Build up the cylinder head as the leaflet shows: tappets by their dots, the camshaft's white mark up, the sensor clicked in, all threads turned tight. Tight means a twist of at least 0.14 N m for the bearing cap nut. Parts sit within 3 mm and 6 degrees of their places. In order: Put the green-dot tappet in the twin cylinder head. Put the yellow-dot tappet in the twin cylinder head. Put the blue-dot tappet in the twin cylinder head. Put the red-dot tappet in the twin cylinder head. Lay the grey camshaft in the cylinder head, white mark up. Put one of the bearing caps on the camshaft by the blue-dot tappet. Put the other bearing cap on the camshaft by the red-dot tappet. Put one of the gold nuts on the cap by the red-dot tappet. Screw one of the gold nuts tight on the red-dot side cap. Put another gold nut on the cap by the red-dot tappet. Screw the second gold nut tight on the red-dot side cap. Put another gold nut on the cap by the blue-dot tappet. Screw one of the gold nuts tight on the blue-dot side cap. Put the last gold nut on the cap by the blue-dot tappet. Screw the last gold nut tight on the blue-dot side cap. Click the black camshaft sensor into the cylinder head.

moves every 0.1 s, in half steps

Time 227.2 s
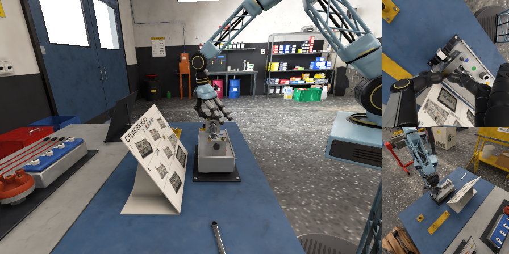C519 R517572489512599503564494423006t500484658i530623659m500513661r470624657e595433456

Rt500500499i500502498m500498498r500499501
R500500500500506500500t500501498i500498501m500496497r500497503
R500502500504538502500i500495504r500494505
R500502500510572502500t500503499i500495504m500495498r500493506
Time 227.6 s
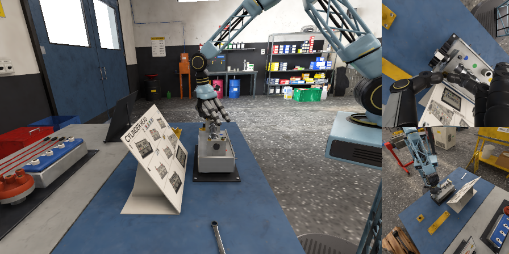C519 R517572489512599503550496413006t500483658i530616664m500513660r470621660e595433455

R500500500513594503500i500498502r500492506
R498500501513598503500i500499500r500492506e481502461
R498502501511600504500m500496499r500492506
R498502501511600504500t500503498i500499500r500493505
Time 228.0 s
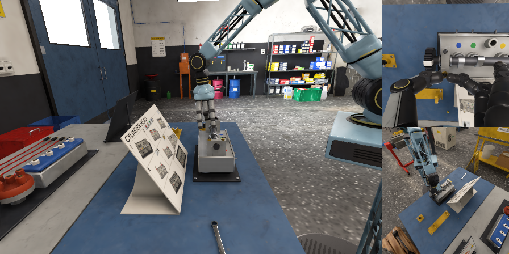C519 R517572489512599503482505402006t500483658i530613666m500512660r470612667e592433448

R500502503513600503500i500494504r500493505
R500502503513598503500i500492505e479506461
R500502500513598503500
R501502502513600503500
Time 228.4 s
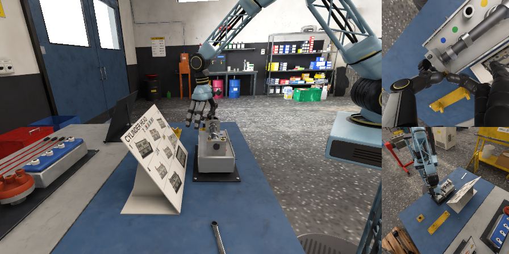C519 R517572489512599503423511438006t500483658i530606670m500512660r470606671e589434440

R501502502511600501500
R501502502511600504500
R501500502511600504500e480510459
R501500502513600503500
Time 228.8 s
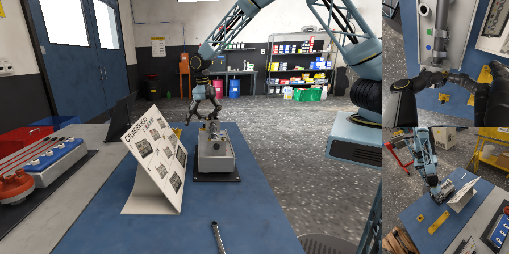C519 R517572490512599503401512505006t500483658i530606671m500512660r470606671e585435433

R500502500511600501500
R502502499513598503500
R500500500513598503500
R500500500513600503500e478518456
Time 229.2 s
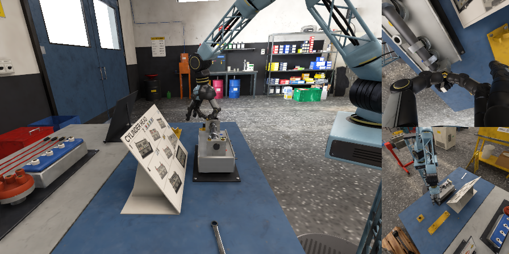C519 R517572490512599503428507569006t500483658i530606671m500512660r470606671e581438425

R500502500513600503500
R502502499513600503500
R502502499513600503500
R502502499513600503500e474526455
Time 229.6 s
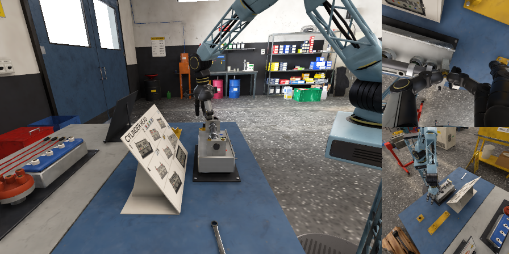C519 R517572490512599503491498600006t500483658i530606671m500512661r470606671e577442417

R502500499513598503500
R502502499513598503500
R500502500511600504500e474536455
R500502500510600502500
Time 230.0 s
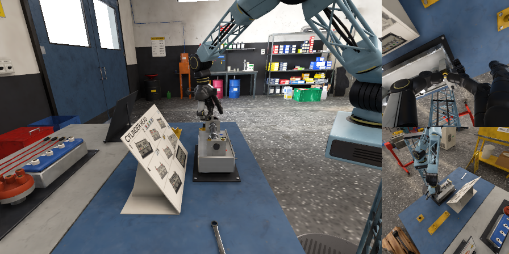C519 R518572490512599503559491581006t500484658i530606671m500513661r470606671e572448408

R500502500511600501500
R502502499513598503500
R502500499513598503500e475544456
R502500499511600501500
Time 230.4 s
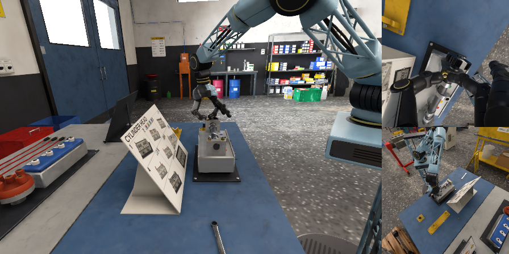C519 R518572490512599503597488522006t500484658i530606671m500513661r470606671e567456399

R500502500511598501500
R500502500513596503500
R500502500513596503500e474550465
R500502500511596501500
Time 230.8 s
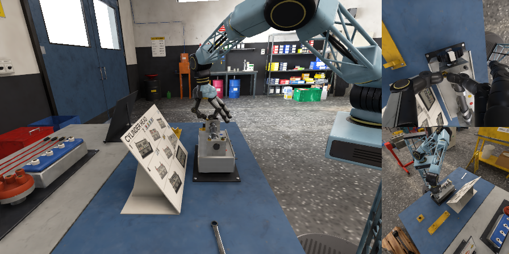C519 R518572489512599503588491454006t500484658i530606671m500513661r470606671e562465391

R500502500510594502500
R500502500507568502500
R500502500504532502500
hold
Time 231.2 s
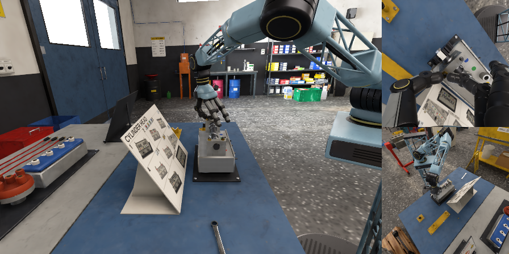C519 R517572489512599503563495423006t500484658i530606671m500512661r470606671e559472388

hold
R501496502499494498500
R503492503499486498500t500501499m500498499e503496503
R501492502494456499500t500499500m500500499e509480511
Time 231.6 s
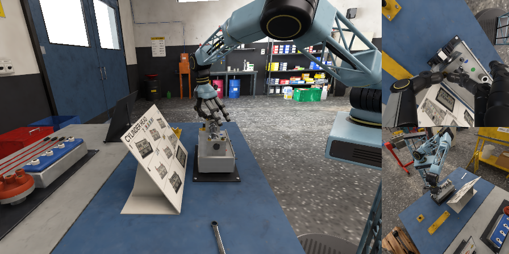C519 R518571490512599503569494428006t500484658i530606671m500513661r470606671e559471388

R500494500490424498500m500501500
R500498500489408496500i500501499m500502500r500501499
R501500502490404498500t500496500i500510494m500506500r500510493
R500500500489404499500t500497500i500513491m500505500r500514490e524454530
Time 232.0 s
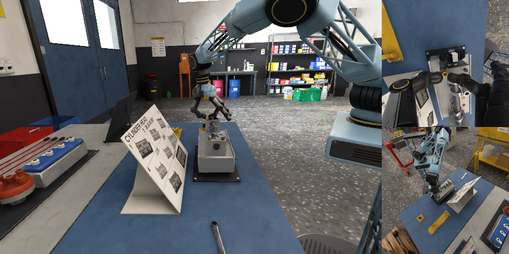C519 R518571490512599503598488485011t500482658i530611668m500515660r470610668e563463393

R501498502487404497500i500513491r500514489
R501500502487402497500i500510492m500501500r500510492
R500498500487400497500i500507494r500506495
R501498502489402499500r500504497e526460535
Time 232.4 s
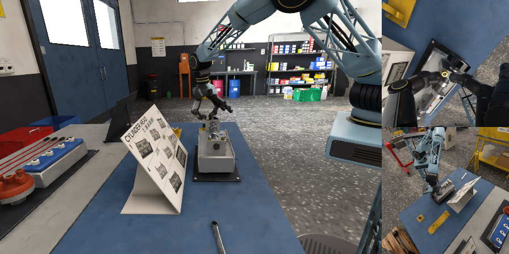C519 R518571490513599503584488553014t500480658i530623658m500518660r470623658e568454401

R498498501489402499500
R500500500489402496500
R501498502489400496500i500501499
R500500500487400497500
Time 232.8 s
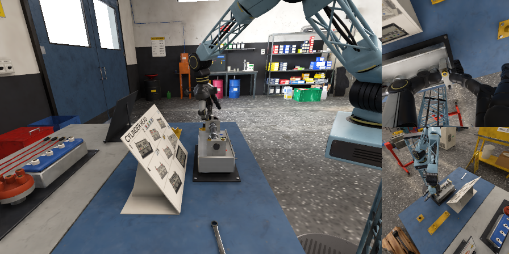C519 R518571490513599503529493596014t500480658i530624657m500518660r470624657e573446409

R498500501487402497500e524472542
R498500501487402497500
R500500500487402497500
R500500500487402497500e521478539
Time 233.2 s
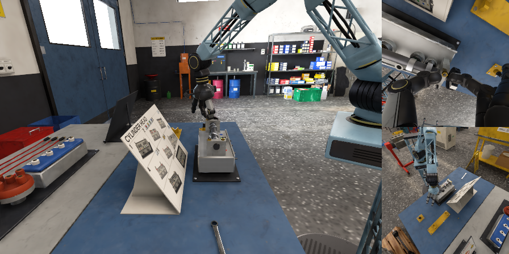C519 R517571490513599503460502592014t500480658i530625657m500518660r470624657e578441418

R500498500487402497500
R499500498487402497500
R500500500489402499500
R501500502487402497500e520486538
